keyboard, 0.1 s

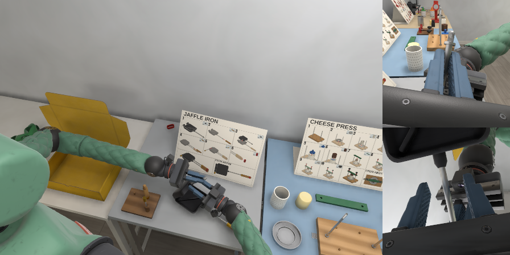R 10 971 605, -79 -14 60, -61 0 -80, 44. L 37 904 584, 95 -1 -32, -31 20 -93, 8. Base. Camera 1136, 0 72 70, 100 1 0

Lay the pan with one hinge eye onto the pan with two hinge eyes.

R> d1 s1 L> x8
